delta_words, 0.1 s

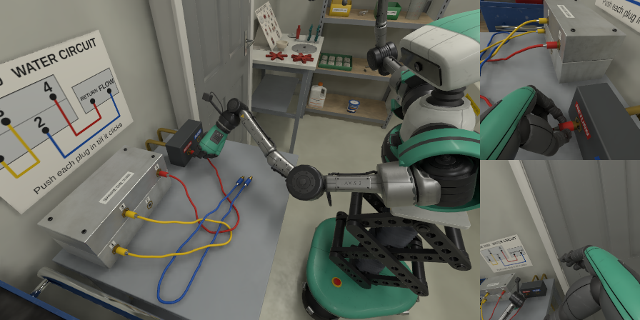R 289 132 929, -55 52 -65, -82 -18 55, 96, tips 15 -12 123, 21 106 124, 4 106 125, -13 107 122, -28 104 102. L -164 555 637, -58 76 28, 28 -14 95, 2, tips 17 -35 124, 17 -59 126, 7 -45 63, -10 -43 55, -22 -42 50. Base. Camera 603, -1 68 73, 100 1 0

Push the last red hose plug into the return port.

R left 1 L right 4 down 1 near 1 tipaway 0 close 1t500501500i498499500m500500500r500500500l500500500 B500500500
